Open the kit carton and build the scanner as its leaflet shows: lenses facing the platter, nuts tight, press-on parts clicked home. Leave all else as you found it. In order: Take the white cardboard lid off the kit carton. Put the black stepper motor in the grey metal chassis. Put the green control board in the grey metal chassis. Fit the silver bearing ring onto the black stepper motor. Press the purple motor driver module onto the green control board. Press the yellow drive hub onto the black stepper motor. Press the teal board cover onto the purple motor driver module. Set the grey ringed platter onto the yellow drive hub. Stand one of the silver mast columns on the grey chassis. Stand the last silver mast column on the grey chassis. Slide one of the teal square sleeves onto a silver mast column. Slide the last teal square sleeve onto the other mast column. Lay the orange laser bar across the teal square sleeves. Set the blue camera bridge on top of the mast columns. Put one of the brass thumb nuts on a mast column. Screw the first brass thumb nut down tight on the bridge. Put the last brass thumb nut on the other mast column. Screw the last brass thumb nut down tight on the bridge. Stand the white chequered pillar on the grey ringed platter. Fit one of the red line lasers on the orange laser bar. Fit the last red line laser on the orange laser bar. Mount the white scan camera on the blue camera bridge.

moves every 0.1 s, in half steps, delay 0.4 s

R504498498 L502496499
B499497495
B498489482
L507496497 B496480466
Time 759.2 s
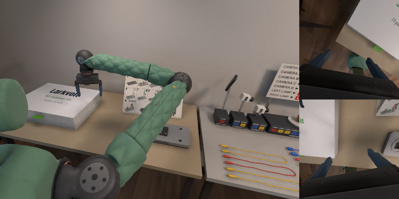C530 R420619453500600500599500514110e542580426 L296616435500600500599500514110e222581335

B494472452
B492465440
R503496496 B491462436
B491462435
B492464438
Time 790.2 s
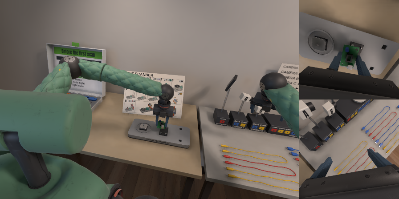C530 R650609409541588524571486431110e638609280 L528653434499600499599501484043e402573443

L498498496
hold
hold
L497500499502500499500
L497502499
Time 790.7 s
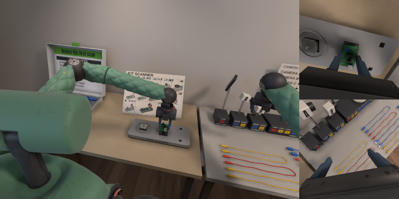C530 R650609409541588524571486431110e638609280 L531657433500600500598500479043e407577444

L496504497e513508500
L496506497e513508500
L497506499e513510500
L497508499
L499508498
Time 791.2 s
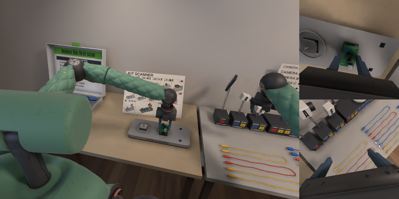C530 R650609409541588524571486431110e638609280 L531658433500600500598500479043e407577444

L499506498
L497506499
L497504499
hold
hold
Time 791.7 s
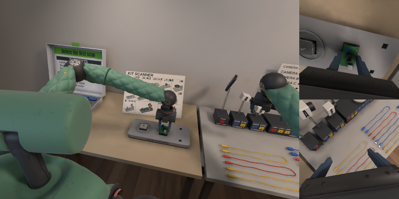C530 R650609409541588524571486431110e638609280 L531661433500600500598500479043e407577444

L497496499
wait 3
L499498498500500500540
L499498498500500500540
L497498499500500500540
L497498499500500500538
hold
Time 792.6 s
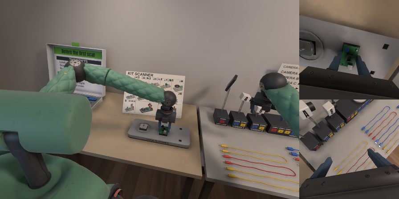C530 R650609409541588524571486431110e638609280 L531661433500600500598500479043e407578444

hold
L498488496
L498466496
L486448502
L455438512e462476498
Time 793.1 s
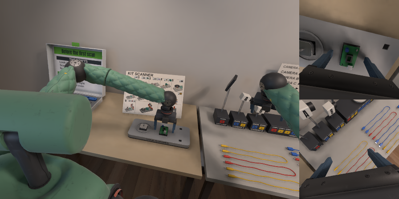C530 R650609409541588524571486431110e638609280 L531661433500600500598500479096e407578444

L425444524e433480503
L404462531e415492507
L393484535e404504507
L393496535e407508504
L393498536e406514502
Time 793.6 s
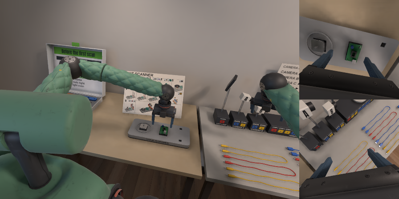C530 R650609409541588524571486431110e638609280 L525651435500600501598500479096e402573443

L394498534e406512497
L393498535e406512493
L391498535e407514490
L393498535e410518487
L393498535e410518482
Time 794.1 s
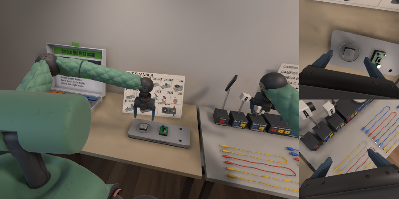C530 R650609409541588524571486431110e638609280 L497648444500600500598500479096e374572444

L391498535e408520479
L394498534e417518477
L393498536e417518473
L393498536e418522470
L393496535e419524467
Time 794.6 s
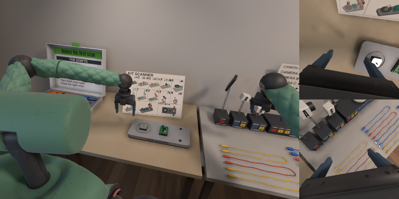C530 R649609409541588524571486431110e638609279 L465648455500600500598500479096e340575438

L394498534e425524467
L391498535e428522463
L393498535e431522461
L393498535e436526462
L395498536e440524462
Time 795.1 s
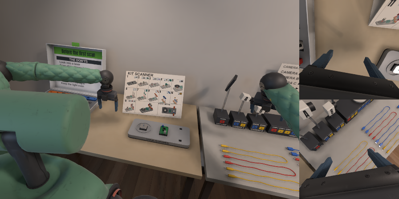C530 R650609409541588524571486431110e638609279 L436648465500600500598500479096e315581427

L395498536e445524462
L391498535500498500500e446524459
L393500535e454522462
L394498534e459520464
L393498535e462520465
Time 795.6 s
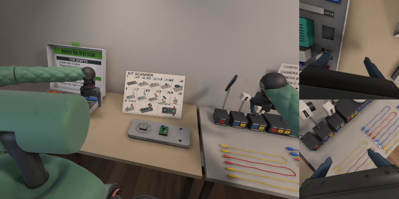C530 R650609409541588524571486431110e638609279 L408648475500600500598500479096e296587414

L393498535e464520466
L393498535e467520467
L391498535e470522470
L399500534e477516475
L412502530e486512484
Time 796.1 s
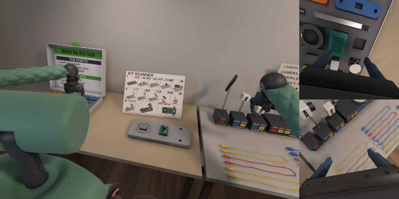C530 R650609409541588524571486431110e638609279 L379648484501600500598499480096e282593402

L429508522e491512491
L455516512e496508497
L475518507
L490508502
hold
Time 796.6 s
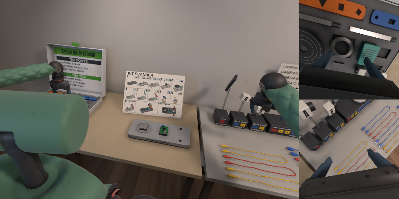C530 R649609409541588524571486431110e638609279 L356649492501600500598499480096e276597394

hold
L500510500
L499522503
L498534501
L497538499
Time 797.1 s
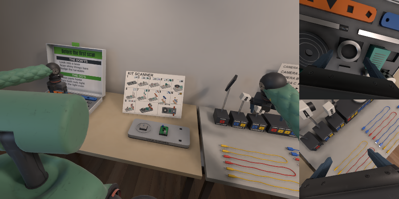C530 R649609409541588524571486431110e638609279 L351652494500600500598500480096e274598393

L499530498
L499518498
hold
hold
L499498498
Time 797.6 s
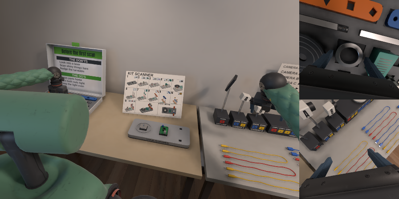C530 R649609409541588524571486431110e638609279 L351660494500600500598500480096e274600393

hold
hold
hold
L499498498500500500482
hold
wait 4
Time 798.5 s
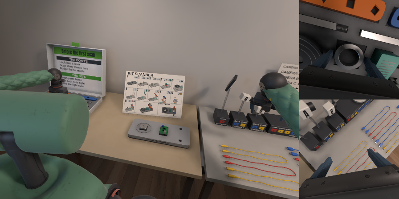C530 R649609409541588524571486431110e638609279 L351662494500600500598500480096e274601393

L499488498500500500494
L499470498
L501442497
L506412495e511472508
L529410486500498500500e519464518
L562430476500496500500e525468526
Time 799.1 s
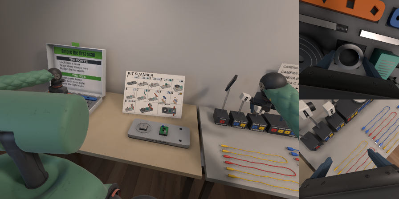C530 R649609409541588524571486431110e638609279 L351659494500600500598500480083e274601393

L586462467500496500500e531474534
L598482463500496500500e536478540
L600494460500494500500e536480540
L600500458e543482546
L599500461499496498500e545478545
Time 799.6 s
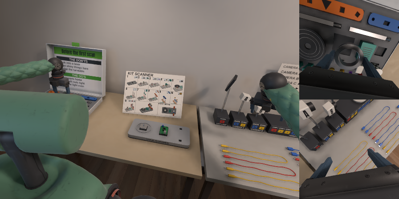C530 R649609409541588524571486431110e638609279 L360642491500600500598500482083e276595395

L600500460499494498500
L600500460
L599502461500496500500
L597502462500494500500e561478551
L597502462e562476548
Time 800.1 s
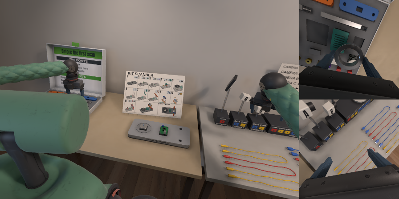C530 R650609409541588524571486431110e638609279 L391642480500600500599500487083e287588406

L600500460501496497500e569476549
L597502462499494498500e574480549
L597500462e578480550
L599500461500496500500e580482549
L597500462502494499500e586484546
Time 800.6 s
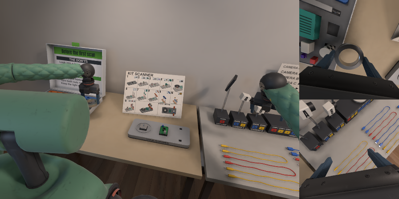C530 R650609409541588524571486431110e638609279 L418643469499600500600501491083e303582419

L599500461e589484545
L598500459499496498500e593486543
L598500459499494498500e598486540
L597502462e601488537
L597500462500496500500e602490534
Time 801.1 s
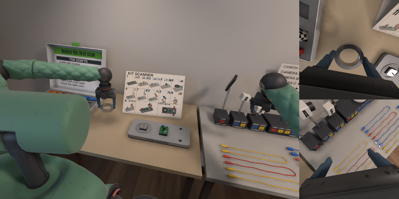C530 R650609409541588524571486431110e638609279 L443644460499600500600501496083e319577428

L599500461500496500500e607492532
L600500460501494497500e608494527
L599504461501494497500e606498524
L596508460500496500500e609500520
L585520465500496500500e601508517
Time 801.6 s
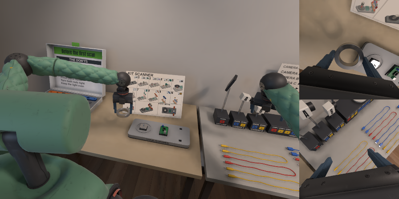C530 R650609409541588524571486431110e638609279 L470645450499600500600501500083e343572437

L566534471e582518515
L539538484499498498500e555524514
L515534493499498498500
R495494498 L501524497
hold
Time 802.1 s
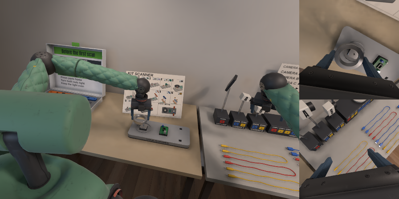C530 R650609409541588524571486431110e638609280 L498651440499600500600501504083e374570443

hold
hold
hold
hold
hold
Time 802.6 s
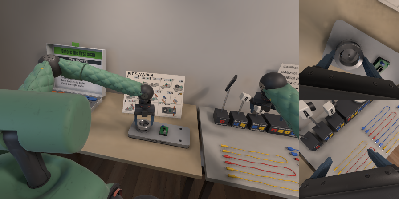C530 R649609409541588524571486431110e638609279 L500656439500600500600500505083e376573445

L495496498
L495496498
hold
L497496499
hold
hold
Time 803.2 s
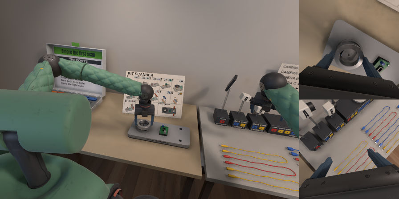C530 R650609409541588524571486431110e638609279 L500656439500600500600500505083e376573444

L497498499502500499500
L498500501
L500502500
L499504498
L497506499
L497506499
L497506499
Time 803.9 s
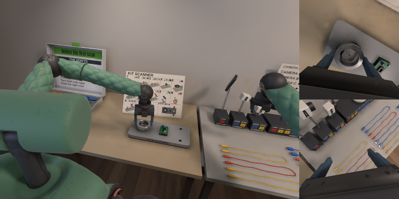C530 R650609409541588524571486431110e638609279 L500657440500600500600500505083e376573444

L499506498
L499506498
L496506497
L496502497
hold
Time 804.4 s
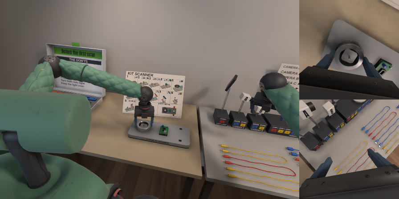C530 R649609409541588524571486431110e638609279 L500660440500600500600500505083e376575445

hold
L497498499500500500513
hold
hold
hold
L499484498
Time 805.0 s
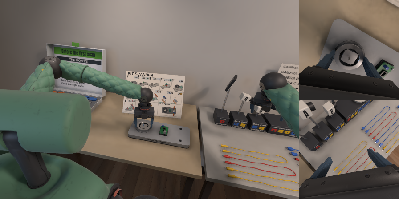C530 R650609409541588524571486431110e638609279 L500661439500600500600500505083e377576445

L499462498
L485440500e491476491
L457424502500504500500e462468485
L426434506500506500500e433480485
L403462510500506500500e413498488
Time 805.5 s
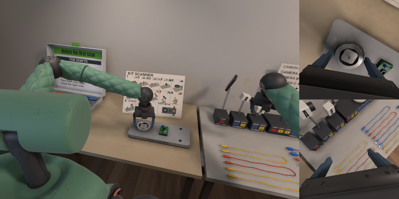C530 R650609409541588524571486431110e638609279 L500659440500600500600500505096e377575445

L391486511500506500500e406510487
L389496512e401516482
L387498513500504500500e399520478
L389500512498506501500e400520474
L388500510499506503500e402522470
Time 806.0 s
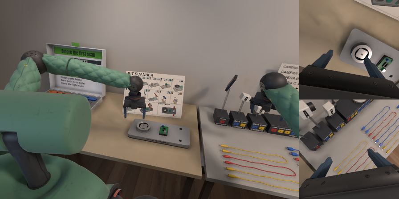C530 R649608409541588524571486431110e638609280 L480645442500600501600500501096e355569440

L384500512501506502500e402526464
L389498512500506500500e404526461
L384498512500506500500e404528454
L386500511500506500500e411530451
L389500512499506503500e415532449
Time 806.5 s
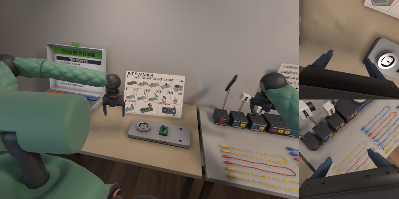C530 R649609409541588524571486431110e638609279 L450646445500600501600500496096e325574430

L391500511499506503500e420532447
L387500513500506500500e417534440
L388500510500504500500e423538439
L386500511501504502500e428538436
L387500513501506502500e432538435
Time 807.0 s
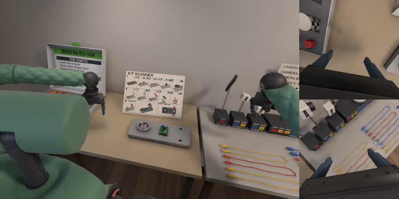C530 R649609409541588524571486431110e638609279 L419646448500600500599500490096e298582414

L387498513500506500500e437536432
L389500512500506500500
L384500512500506500500
L395502511
L408504510501504502500
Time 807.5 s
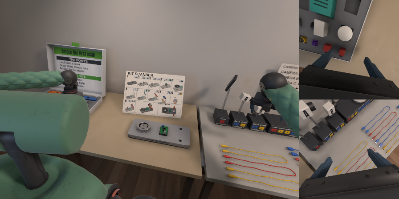C530 R649609409541588524571486431110e638609279 L389647452501600500599499485096e276593394

L433510507499504503500
L458518504
L478518501500502500500
hold
hold
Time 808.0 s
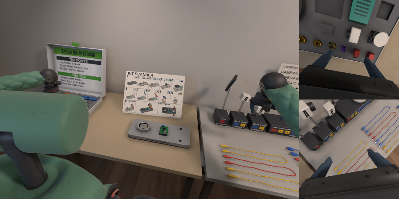C530 R649609409541588524571486431110e638609279 L365648455501600500598500480096e265602379

L499498498
hold
hold
L499498498
L501498497
hold
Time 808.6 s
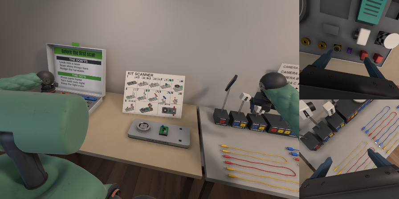C530 R649609409541588524571486431110e638609280 L361651455500600500598500479096e263605375

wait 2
L499498498500500500460
L499498498500500500460
L499498498500500500460
hold
L497498499500500500460
L497498499500500500472
hold
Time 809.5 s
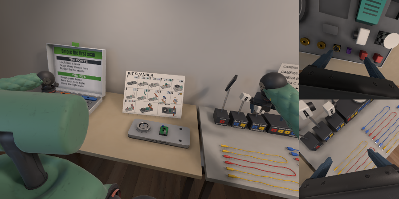C530 R649609409541588524571486431110e638609280 L361651455500600500598500479085e263605376

L499498498
hold
hold
L499504498
L498516501e503494505
